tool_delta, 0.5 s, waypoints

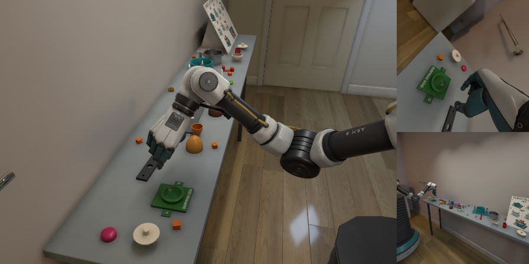R -90 502 637, -32 94 13, -39 0 -92, 17, tips 15 24 124, 16 69 125, 6 43 74, -10 40 66, -22 39 60. Base. Camera 1403, 0 55 84, 100 0 0

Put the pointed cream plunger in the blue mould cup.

R499496502500500500501t500499500i500500500m500500500r500500500l500500500 B494522500
